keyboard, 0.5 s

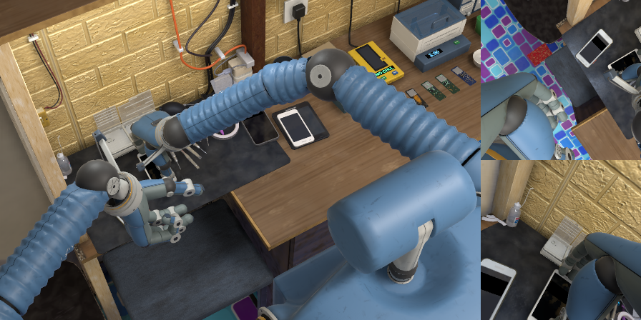R -270 1572 1129, 1 100 2, -55 -1 83, 106, tips 26 9 199, 37 140 200, 7 142 200, -22 138 194. L -150 1335 841, 77 47 43, 41 -88 23, 58, tips 26 -33 198, 42 -117 200, 11 -116 200, -18 -64 107. Camera 1626, -2 81 58, 100 2 0

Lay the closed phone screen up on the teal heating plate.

R> d2 r6 w1 x15
